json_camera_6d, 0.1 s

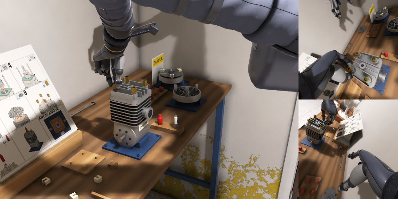R -110 -259 1244, 1 91 42, -69 32 -65, 96, tips 15 -12 123, 24 104 125, 7 106 125, -10 40 66, -21 39 59. L -100 -49 968, 2 91 42, 44 37 -82, 18, tips 15 -30 124, 23 -63 125, 6 -64 125, -10 -40 66, -21 -39 59. Base. Camera 1380, -1 -91 -42
{"right": {"position": [-0.110, -0.259, 1.244], "rotation": [0.725, 0.283, -0.628, -0.688, 0.316, -0.653], "gripper": 0.096, "thumb": [0.015, -0.012, 0.123], "index": [0.024, 0.104, 0.125], "middle": [0.007, 0.106, 0.125], "ring": [-0.010, 0.040, 0.066], "little": [-0.021, 0.039, 0.059]}, "left": {"position": [-0.100, -0.049, 0.968], "rotation": [0.898, -0.198, 0.394, 0.440, 0.368, -0.819], "gripper": 0.018, "thumb": [0.015, -0.030, 0.124], "index": [0.023, -0.063, 0.125], "middle": [0.006, -0.064, 0.125], "ring": [-0.010, -0.040, 0.066], "little": [-0.021, -0.039, 0.059]}, "base": [0.000, 0.000, 0.000]}

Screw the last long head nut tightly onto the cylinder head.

{"right": {"position": [-0.110, -0.259, 1.244], "rotation": [0.725, 0.283, -0.628, -0.688, 0.316, -0.653], "gripper": 0.096, "thumb": [0.015, -0.012, 0.123], "index": [0.024, 0.105, 0.124], "middle": [0.007, 0.106, 0.125], "ring": [-0.010, 0.040, 0.066], "little": [-0.021, 0.039, 0.059]}, "left": {"position": [-0.101, -0.049, 0.968], "rotation": [0.747, -0.291, 0.597, 0.664, 0.302, -0.684], "gripper": 0.019, "thumb": [0.015, -0.030, 0.124], "index": [0.023, -0.063, 0.125], "middle": [0.006, -0.064, 0.126], "ring": [-0.010, -0.040, 0.066], "little": [-0.021, -0.039, 0.060]}, "base": [0.000, 0.000, 0.000]}
